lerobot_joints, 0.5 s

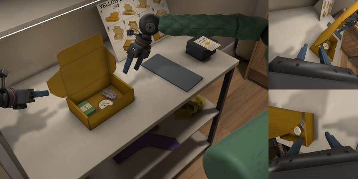R joints 106 48 -96 105 116 -70 34, 763 -132 113, 2 46 -89, 34 -84 -43, 80. L joints 85 63 -72 106 121 -53 -10, 799 251 152, 29 -79 -54, -78 -52 35, 39. Torso joints 440. Camera 1 328 841, 61 -38 -69, -55 -83 -3
{"right_j1.pos": 106.0, "right_j2.pos": 48.4, "right_j3.pos": -96.2, "right_j4.pos": 105.0, "right_j5.pos": 116.2, "right_j6.pos": -69.6, "right_j7.pos": 34.5, "right_grip.pos": 73, "left_j1.pos": 84.7, "left_j2.pos": 63.5, "left_j3.pos": -72.0, "left_j4.pos": 105.6, "left_j5.pos": 120.5, "left_j6.pos": -53.0, "left_j7.pos": -10.4, "left_grip.pos": 35, "t1.pos": 439.9}

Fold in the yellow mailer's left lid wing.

{"right_j1.pos": 107.6, "right_j2.pos": 45.4, "right_j3.pos": -101.3, "right_j4.pos": 105.7, "right_j5.pos": 115.0, "right_j6.pos": -72.6, "right_j7.pos": 47.6, "right_grip.pos": 73, "left_j1.pos": 72.3, "left_j2.pos": 56.1, "left_j3.pos": -59.2, "left_j4.pos": 97.2, "left_j5.pos": 137.6, "left_j6.pos": -54.1, "left_j7.pos": -54.0, "left_grip.pos": 22, "t1.pos": 439.6}
